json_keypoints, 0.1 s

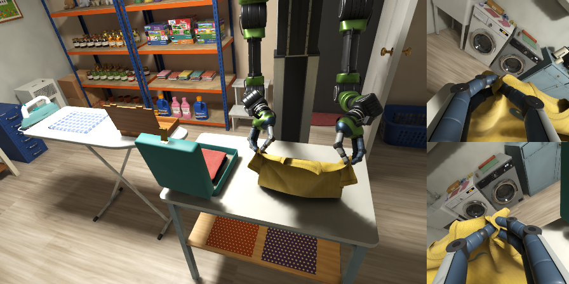R 721 -163 288, 87 -12 -48, -34 -85 -40, 0, tips 0 -11 144, 12 4 145, -12 3 145. L 761 116 288, 87 -12 -49, 12 -90 42, 0, tips 0 5 144, 12 -9 146, -12 -7 145. Base. Camera 1428 -114 846, -78 -23 -58, -20 97 -12
{"right": {"points": [617.1, -148.4, 346.1, 724.6, -154.1, 292.1, 717.8, -171.2, 284.2], "thumb": [0.0, -11.5, 144.5], "index": [11.5, 3.8, 145.1], "middle": [-11.5, 3.2, 145.5]}, "left": {"points": [657.3, 130.1, 346.9, 762.3, 107.0, 292.7, 760.0, 125.0, 284.2], "thumb": [0.0, 4.7, 144.3], "index": [11.5, -8.8, 145.8], "middle": [-11.5, -7.3, 145.4]}, "base": [0.0, 0.0, 0.000]}

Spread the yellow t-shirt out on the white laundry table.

{"right": {"points": [626.1, -152.3, 372.7, 739.3, -158.8, 332.1, 733.5, -176.0, 323.7], "thumb": [0.0, 18.1, 126.9], "index": [11.5, -17.4, 132.6], "middle": [-11.5, -18.4, 132.9]}, "left": {"points": [666.6, 126.9, 372.9, 777.3, 102.8, 332.1, 776.0, 120.6, 323.1], "thumb": [0.0, -23.7, 125.3], "index": [11.5, 14.5, 134.1], "middle": [-11.5, 14.3, 134.2]}}
